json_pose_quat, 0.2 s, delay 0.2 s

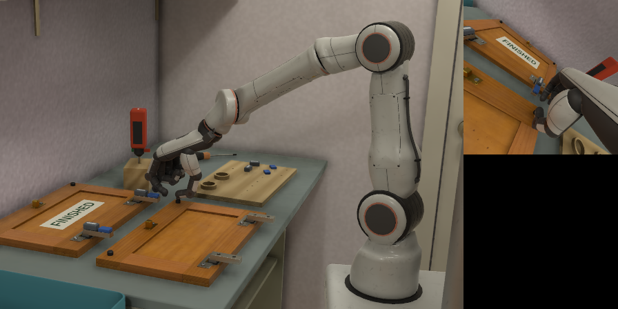R 583 -204 831, 6 -1 -100, 97 -22 6, 7, tips 24 46 155, 25 87 157, 9 62 105, -14 58 94, -30 56 84. Camera 274 1383 1391, 10 -96 -26, -99 -11 3
{"arm": {"position": [0.583, -0.204, 0.831], "rotation": [0.025, 0.781, 0.624, 0.020], "gripper": 0.007, "thumb": [0.024, 0.046, 0.155], "index": [0.025, 0.087, 0.157], "middle": [0.009, 0.062, 0.105], "ring": [-0.014, 0.058, 0.094], "little": [-0.030, 0.056, 0.084]}}

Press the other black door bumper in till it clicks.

{"arm": {"position": [0.585, -0.205, 0.824], "rotation": [0.042, 0.780, 0.624, 0.030], "gripper": 0.006, "middle": [0.009, 0.061, 0.105], "ring": [-0.014, 0.058, 0.093], "little": [-0.030, 0.055, 0.085]}}
